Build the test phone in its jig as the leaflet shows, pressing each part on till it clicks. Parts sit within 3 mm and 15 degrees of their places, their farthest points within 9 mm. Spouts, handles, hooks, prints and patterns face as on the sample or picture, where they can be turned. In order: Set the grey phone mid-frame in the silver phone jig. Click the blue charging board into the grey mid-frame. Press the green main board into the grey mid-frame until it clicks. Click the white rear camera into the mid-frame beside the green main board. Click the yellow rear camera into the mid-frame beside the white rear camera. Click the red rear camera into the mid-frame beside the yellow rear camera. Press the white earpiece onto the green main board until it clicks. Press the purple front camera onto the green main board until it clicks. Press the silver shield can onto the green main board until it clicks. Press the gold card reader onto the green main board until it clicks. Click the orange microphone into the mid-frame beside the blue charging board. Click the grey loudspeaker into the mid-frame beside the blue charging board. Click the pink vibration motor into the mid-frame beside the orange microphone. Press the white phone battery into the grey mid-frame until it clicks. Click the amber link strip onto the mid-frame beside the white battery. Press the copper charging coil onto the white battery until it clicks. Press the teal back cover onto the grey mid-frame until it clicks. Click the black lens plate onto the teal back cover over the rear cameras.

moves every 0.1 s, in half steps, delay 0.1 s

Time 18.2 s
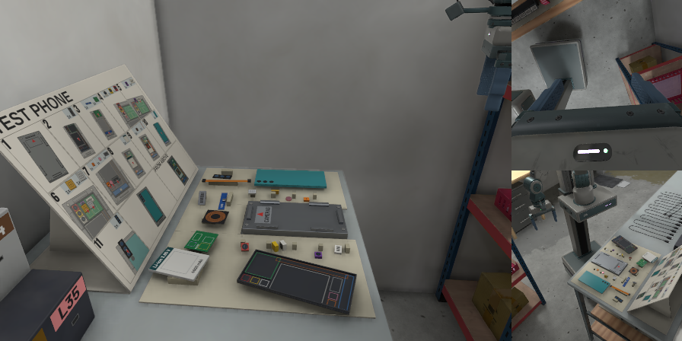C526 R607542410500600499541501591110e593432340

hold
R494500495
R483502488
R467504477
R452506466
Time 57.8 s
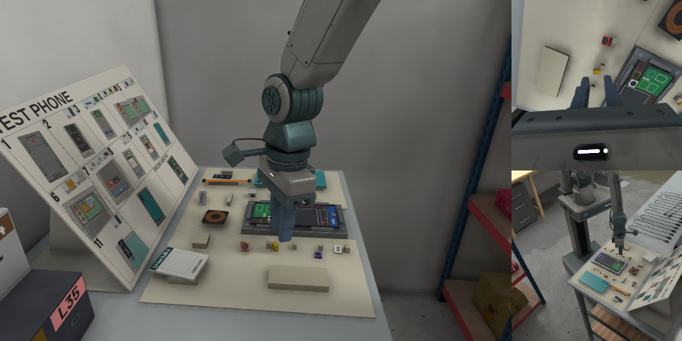C526 R510588371498600499461500592023e548457335

R500498500515500464500
R500500500516500465500
R500498500515502466500e453554438
R500498500515502466500
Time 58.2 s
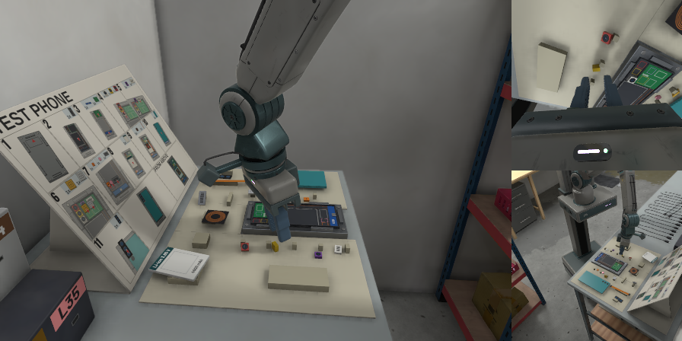C526 R510587371523597510461500592023e537465321

R500498500513500468500
R500500500511500472500
R501500502507500482500
hold
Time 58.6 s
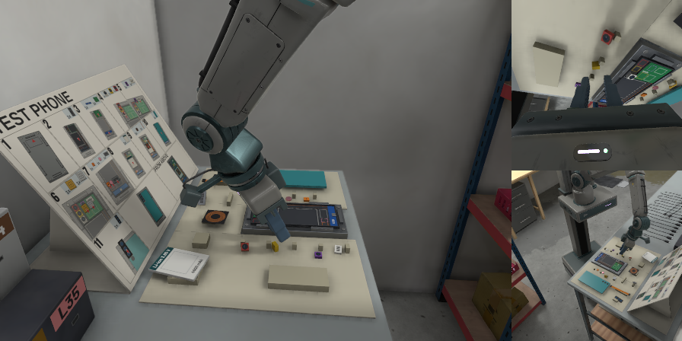C526 R510587371542589517462500593023e530476312

hold
hold
hold
R500502500495500514500
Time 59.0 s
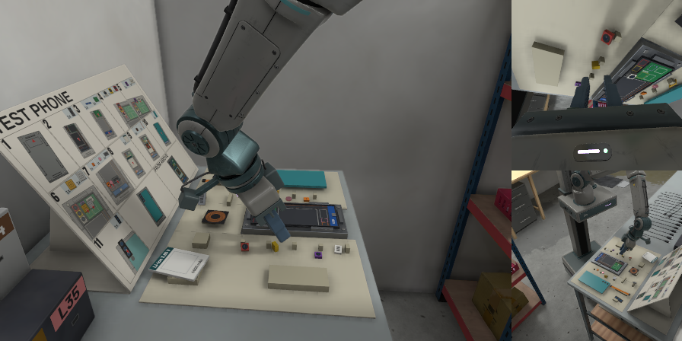C526 R510587372543588518462500593023e529477311

R500504500489500526500
R504502502485500534500
R503504500485498534500
R500504500487498535500
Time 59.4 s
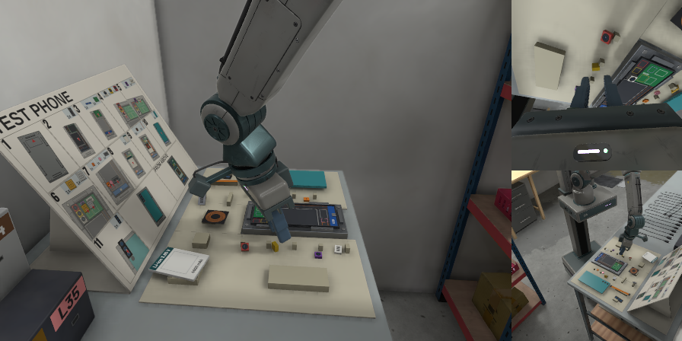C526 R510588372528595511462500593023e533471316

R500504500487500535500
R501502502487500532500
R502502503488500527500
R501500502493500518500
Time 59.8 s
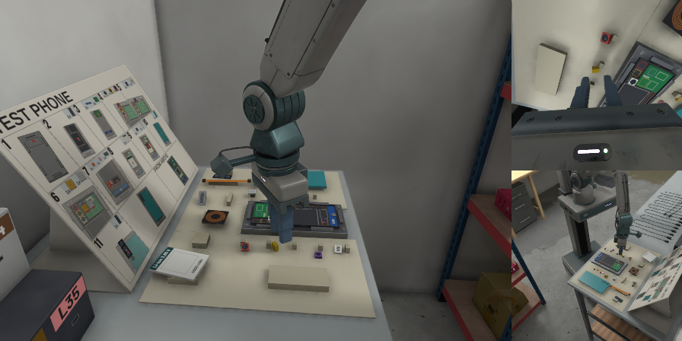C526 R510588372505600503461500592023e541461327

R500500500496500508500
hold
hold
hold
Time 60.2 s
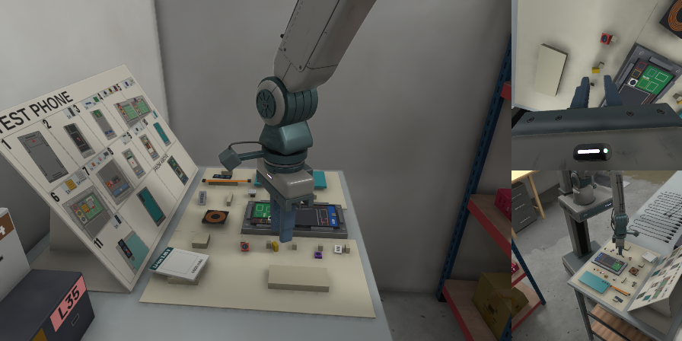C526 R510588372500600500461500592023e545459332

R499508498
R498518497499498498500
R498528497
R499530498
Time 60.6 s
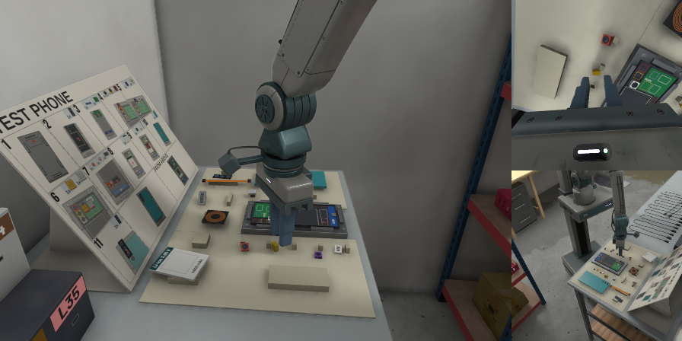C526 R510591371500600499461501592023e544460333

R500524500
R498514501
R498506501
hold
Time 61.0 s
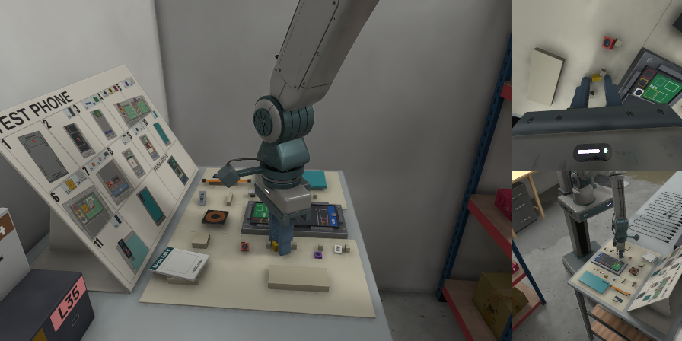C526 R510595371500600499461501592023e542463334

hold
R503500500500500500486
hold
R500500500
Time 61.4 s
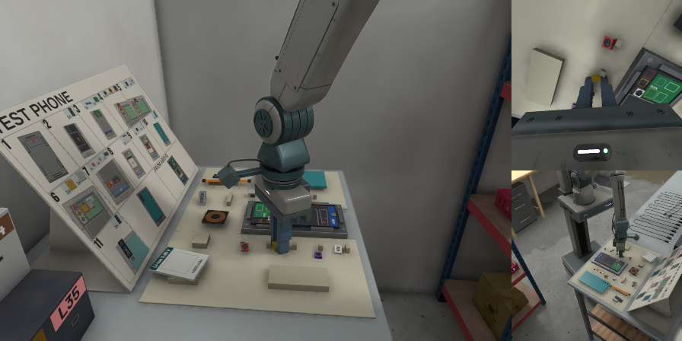C526 R510595371500600499461501592012e542464334

hold
hold
hold
R500492500
R500482500
